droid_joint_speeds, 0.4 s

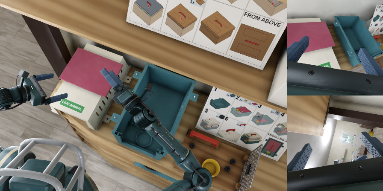R joints 76 38 -61 114 36 -10 -61, 489 32 1341, 41 87 28, 43 9 -90, 110. L joints 29 65 9 138 -97 76 27, 407 236 1224, 73 -48 -49, -49 -86 11, 110. Torso joints 444. Base. Camera 85 -285 2248, 38 17 -91, 40 -92 0

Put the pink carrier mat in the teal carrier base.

[-0.07, -0.13, -0.24, -0.16, 1.03, -0.69, -0.77, 0.00, 0.03, 0.01, -0.02, -0.01, 0.01, 0.00, 0.01, 0.00, -0.004, 0.000, 0.000, 0.000]
